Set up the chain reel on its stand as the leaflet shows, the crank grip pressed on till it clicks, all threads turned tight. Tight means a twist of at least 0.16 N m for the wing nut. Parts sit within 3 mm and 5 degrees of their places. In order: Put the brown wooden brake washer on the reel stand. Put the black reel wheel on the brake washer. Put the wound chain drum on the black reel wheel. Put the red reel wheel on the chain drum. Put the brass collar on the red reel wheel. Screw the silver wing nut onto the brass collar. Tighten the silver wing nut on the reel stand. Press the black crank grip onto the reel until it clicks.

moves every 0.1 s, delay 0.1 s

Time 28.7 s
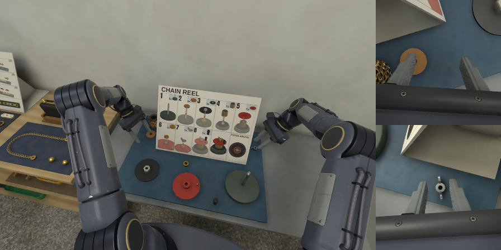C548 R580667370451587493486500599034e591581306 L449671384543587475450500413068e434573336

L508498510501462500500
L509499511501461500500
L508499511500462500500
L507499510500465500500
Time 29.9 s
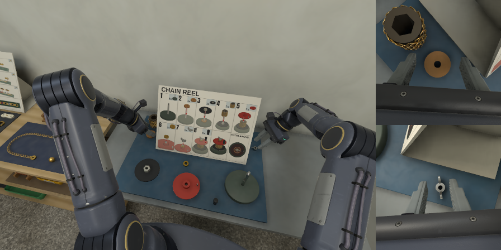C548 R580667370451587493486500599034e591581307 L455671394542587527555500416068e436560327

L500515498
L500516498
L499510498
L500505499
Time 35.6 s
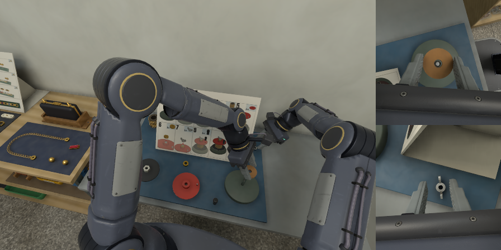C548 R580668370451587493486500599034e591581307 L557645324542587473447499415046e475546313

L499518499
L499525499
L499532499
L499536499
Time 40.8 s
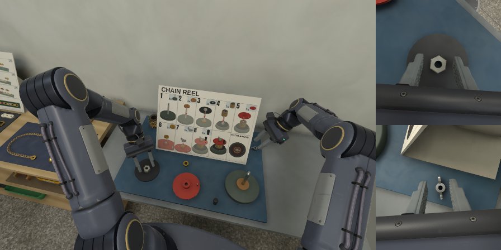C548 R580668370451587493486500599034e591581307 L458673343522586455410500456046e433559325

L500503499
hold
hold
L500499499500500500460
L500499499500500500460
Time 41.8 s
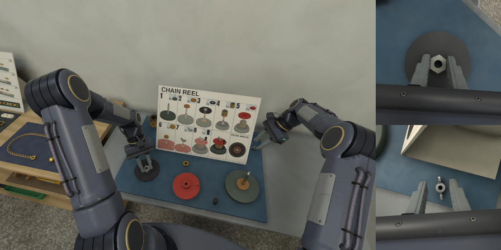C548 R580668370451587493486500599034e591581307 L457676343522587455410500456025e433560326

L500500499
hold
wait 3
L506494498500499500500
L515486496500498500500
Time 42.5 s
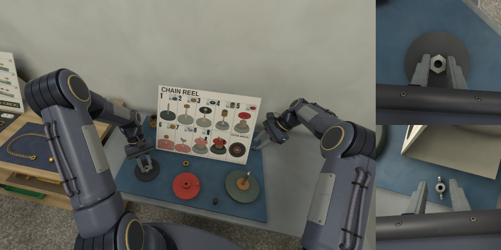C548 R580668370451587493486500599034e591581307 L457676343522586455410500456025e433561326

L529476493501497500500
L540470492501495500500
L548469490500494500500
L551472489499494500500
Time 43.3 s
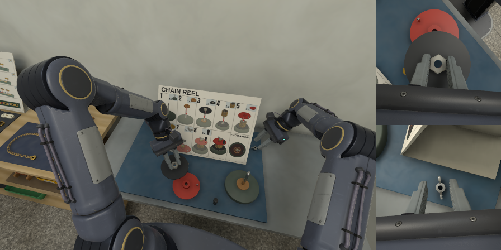C548 R580668370451587493486500599034e591581307 L492656336528587458417500444025e444548316

L556476488500494499500
L554476489500494499500
L556476489500494499500
L555478489500494500500
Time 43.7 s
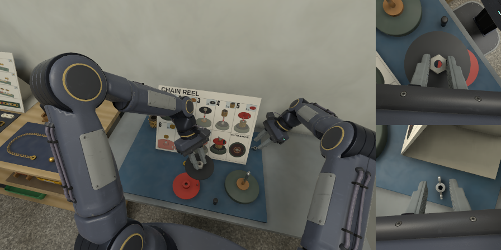C548 R580668370451587493486500599034e591581307 L516646332531587461422499437025e452545314

L557483488500493500500
L556489488500493499500
L555497489501494499500
L549504490501495499500
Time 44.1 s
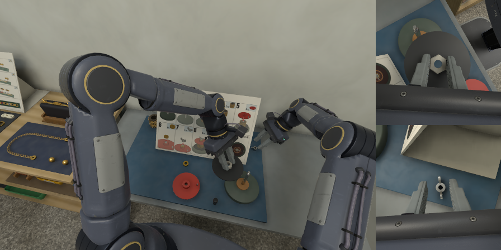C548 R580668370451587493486500599034e591581307 L540639327535587464429499430025e463545314

L534507492500496499500
L519506496
L508503498500499500500
hold
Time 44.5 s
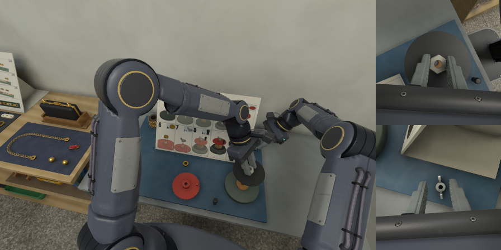C548 R580668370451587493486500599034e591581307 L556641324537586466433500426025e474548316

hold
hold
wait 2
L498500500
hold
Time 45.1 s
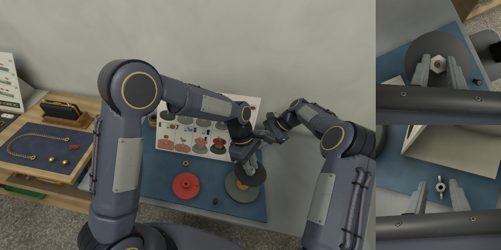C548 R580668370451587493486500599034e591581307 L557641324537587466433499426025e475548316

hold
hold
L499502499
L499506500
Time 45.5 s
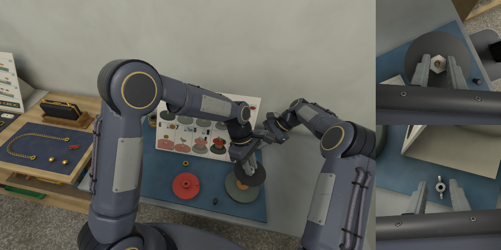C548 R580668370451587493486500599034e591581307 L556642324537587466433499426025e475548316

L499509500
L499511499
L499517499
L499523499
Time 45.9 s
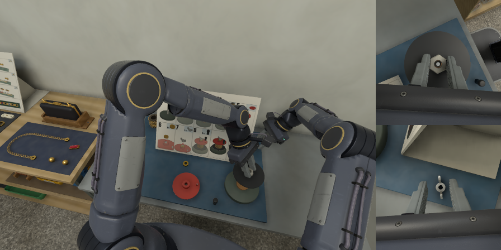C548 R580668370451587493486500599034e591581307 L556646324537587466433499426025e476549317

L499530499
L499533500501499499500
L499532500
L499529499500500500500e508518515
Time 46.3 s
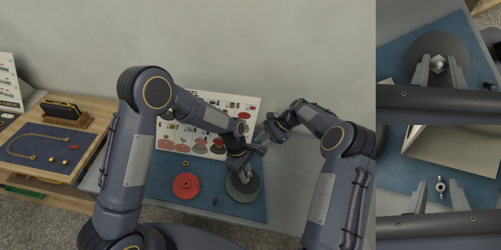C548 R580668370451587493486500599034e591581307 L556660324537587467433500425025e480555322

L499520499e505514512
L499510499
L499503499
hold
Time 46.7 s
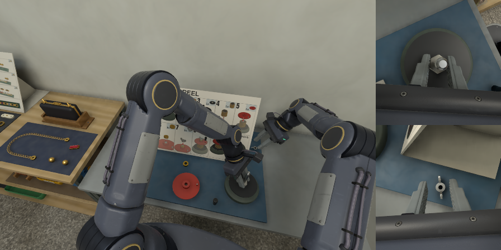C548 R580668370451587493486500599034e591580307 L556667324537587466433500426025e482560327

hold
L499500499500500500515
hold
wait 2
L500500500
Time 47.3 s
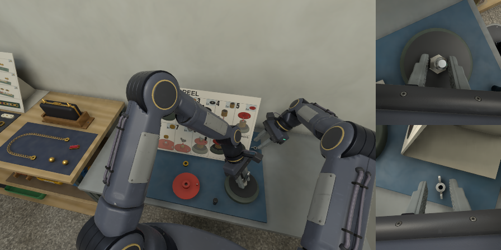C548 R580668370451587493486500599034e591581307 L556668324537586466433500426037e482560327

hold
L499498500
L494492502501497500500
L488485507501494500500
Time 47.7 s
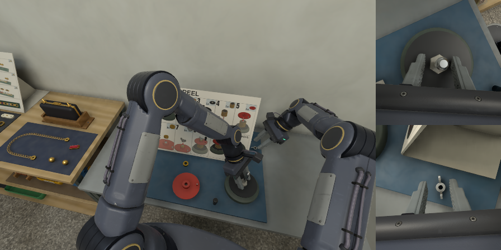C548 R580668370451587493486500599034e591581307 L556668324537586466433500426040e482560327

L475478514500490500500
L462474521499486500500
L453475524500483500500
L447479524500482500536
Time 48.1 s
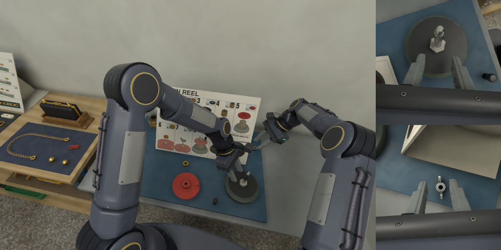C548 R580668370451587493486500599034e591581307 L546659330542587472445500417040e471553323

L444484523500482500500
L443488522500482500500
L444491521500483500500
L442492522500483500500
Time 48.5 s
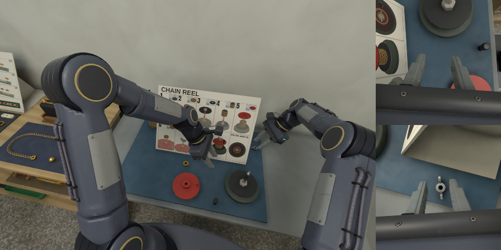C548 R580668370451587493486500599034e591581307 L523652341548586485469500405040e453545314

L441493522500484501500
L442494523500484501500
L444496524500486500500
L443496526500487500500
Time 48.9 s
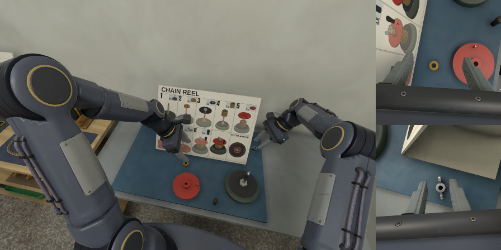C548 R580668370451587493486500599034e591581307 L498649350550587497494500400076e441542305

L445496528500489500500
L447497531500490501500
L450500536500492501500
L455502540500494500500e491516522
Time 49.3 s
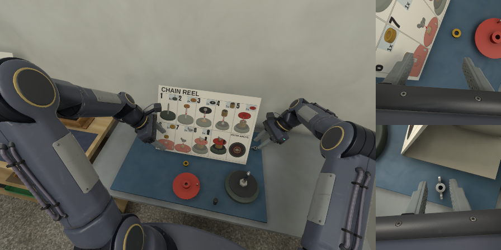C548 R580668370451587493486500599034e591581307 L477647361550586505510500400076e435543303

L462505547e492523531
L471509551e496529539
L485514554500503501500e500535545
L495517555501506501500e504542547
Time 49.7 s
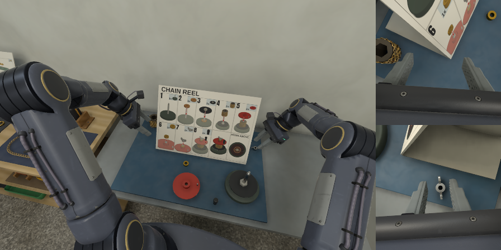C548 R580667370451587493486500599034e591581307 L459649380550586508517500401076e432551316

L504519552501507500500
L508518546501506500500
L509513532501504500500
L507507520
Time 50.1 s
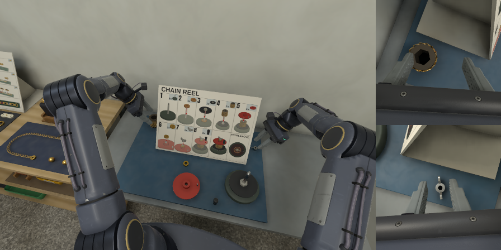C548 R580667370451587493486500599034e591580306 L457657403550587504508499400076e435570334

L505502509
hold
L501499499
hold
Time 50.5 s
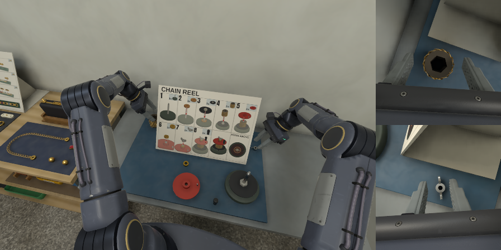C548 R580667370451587493486500599034e591580306 L459660411550587503506500400076e436576338

hold
hold
L501498499
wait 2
L501499498
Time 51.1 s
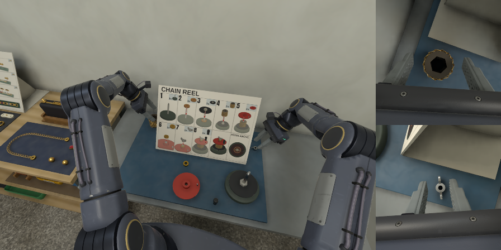C548 R580667370451587493486500599034e591580306 L459660411550587503506500400076e436576338

hold
hold
L500505499
L499512498
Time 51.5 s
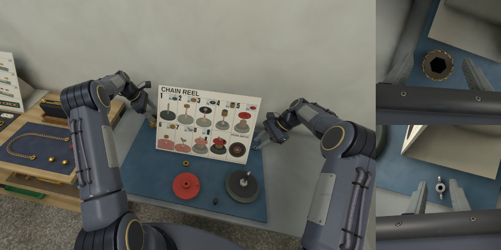C548 R580667370451587493486500599034e591580306 L459660411550587503506500400076e436575338

L499519498
L500521498500501500500
L500517498
L500510498
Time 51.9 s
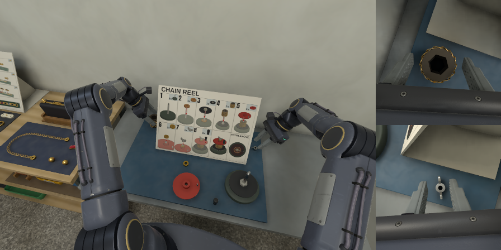C548 R580667370451587493486500599034e591580306 L459668410550587503505500400076e436579340

L500505498
hold
hold
L500498499500500500460
L500498499500500500460
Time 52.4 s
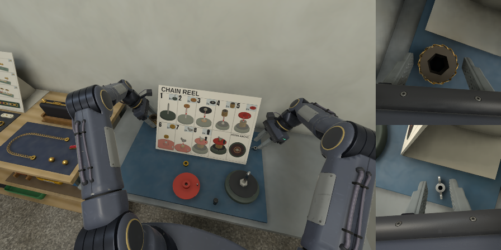C548 R580667370451587493486500599034e591580306 L459670410550587503505500400076e436581340

L500499499500500500460
hold
hold
L500499499500500500460
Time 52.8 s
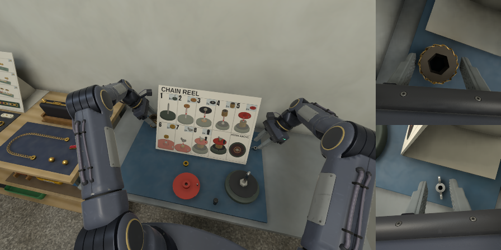C548 R580667370451587493486500599034e591580306 L459670410550587502505500400061e436581340

L501499499500500500490
L501499499500500500490
L501499499500500500490
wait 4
L497492492500501500500
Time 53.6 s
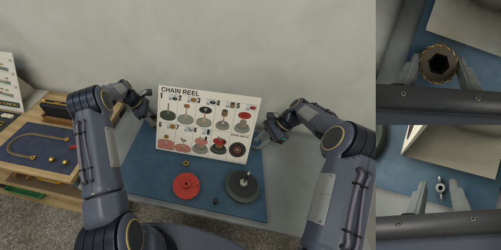C548 R580667370451587493486500599034e591580306 L459670410550587502505500400054e436581340

L494484484500502500500
L488472471501505500500
L485464459500507500500
L488461451500509500500
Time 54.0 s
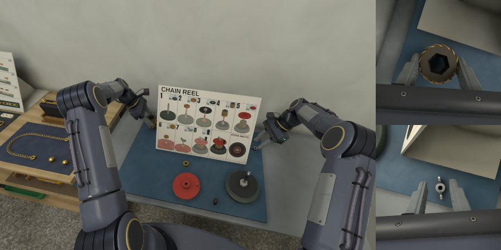C548 R580667370451587493486500599034e591580306 L456664404550587501501500400054e433573335

L495463447499511500500
L508466446499513500500
L522471448499514500500
L536476451500515500500
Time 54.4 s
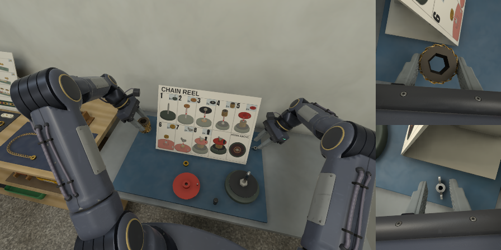C548 R580667370451587493486500599034e591580307 L453651385550587495489500401054e431556320

L545481455500515500500
L551484460499515500500
L554487464499515500500
L557489467500514500500
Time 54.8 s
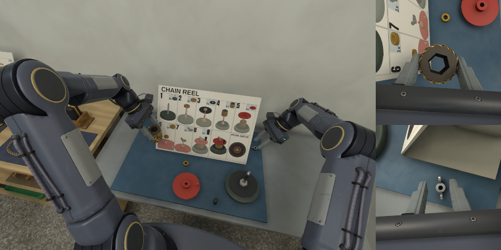C548 R580667370451587493486500599034e591581307 L472641364547587483465500406054e435546309

L558489469500514500500
L557489471500513499500
L558490472499513499500
L557491474500513500500
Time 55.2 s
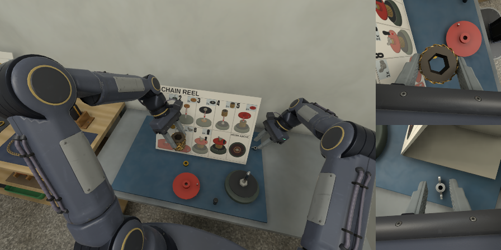C548 R580667370451587493486500599034e591580307 L496636351542587473447500416054e441543307

L558492474500513500500
L559494474500513499500
L559495474500513499500
L558497473500513499500e534509517
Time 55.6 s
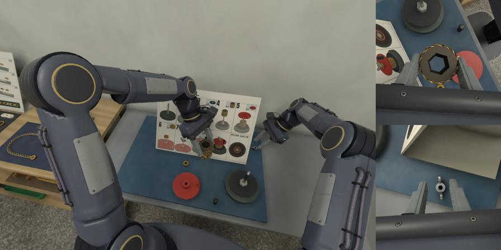C548 R580667370451587493486500599034e591580307 L518634341537587466433499426054e452544312

L556500473500513500500e537511517
L553503474500513500500
L548505476500511499500
L534504483500507499500
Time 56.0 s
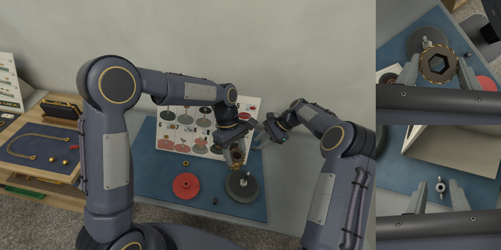C548 R580668370451587493486500599034e591581307 L543634330529587459419499441054e468548318

L521503489500505499500
L509501495
L502500498
hold
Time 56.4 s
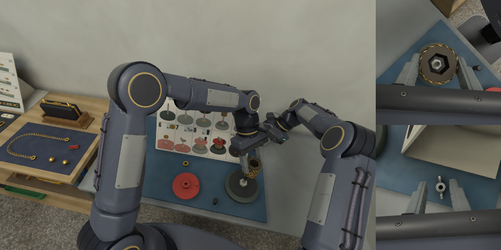C548 R580668370451587493486500599034e591581307 L556636324525586456414500450054e477551320

hold
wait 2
L498499500
hold
hold
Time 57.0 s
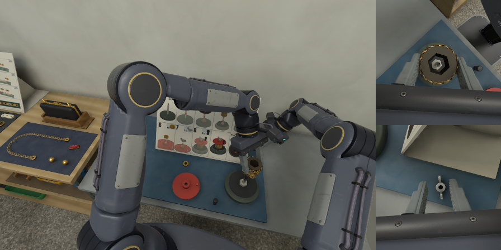C548 R580668370451587493486500599034e591581307 L556636324525586457414500449054e477551320

hold
L499505499
L498513499
L498522499
L499530499
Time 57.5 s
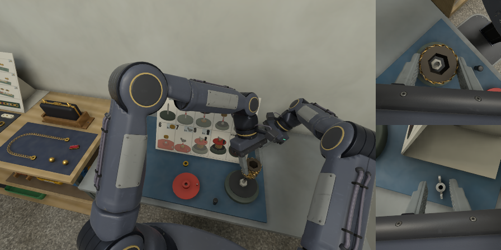C548 R580668370451587493486500599034e591581307 L556639324525586456414500450054e477552321

L499533499
L499532500
L499527500
L499520499
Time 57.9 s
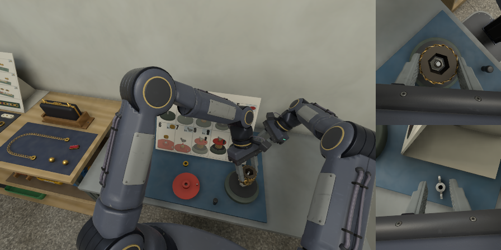C548 R580668370451587493486500599034e591581307 L556652324525586456414500449054e481557325

L499514499
L499511499
L499507500
L499504500
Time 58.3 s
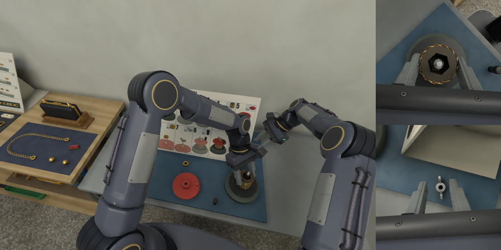C548 R580668370451587493486500599034e591581307 L556660324525586456414500449054e483561327

L499502499
L499500499
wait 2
L499500499500500500515
hold
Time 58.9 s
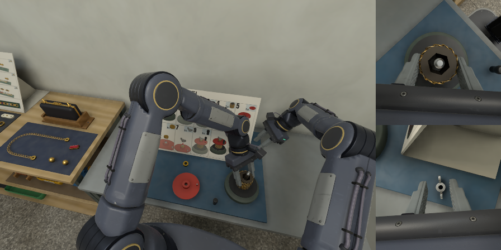C548 R580668370451587493486500599034e591581307 L556661324526586457414500449054e483561328

hold
hold
hold
hold
L499495499500499500500
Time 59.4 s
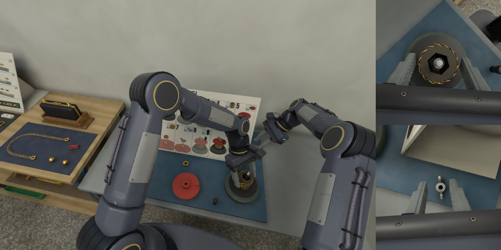C548 R580668370451587493486500599034e591581307 L556661324525586457414500449069e483562328

L499486500500497500500
L494480503501494500500
L486477507501490500500
L473485509500490500500
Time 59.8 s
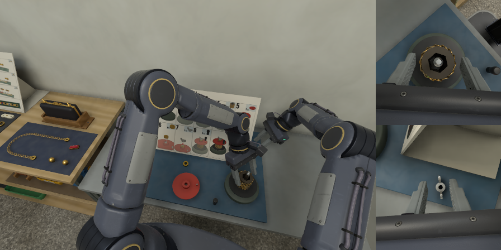C548 R580668370451587493486500599034e591581307 L555656324527587458416500445069e480558326

L459497510499492500500
L449507507500494500500e462494500
L443513502500497500500
L440516496500500500481
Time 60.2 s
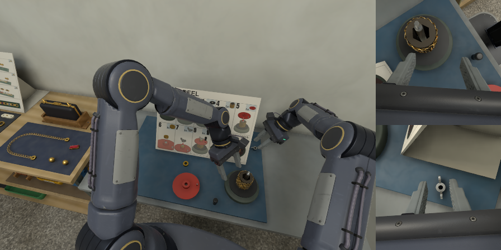C548 R580668370451587493486500599034e591581307 L539654328532587462424500435069e467552323

L441516492500502500500
L443515490500503500500
L446514490500503501500
L457512492500503501500
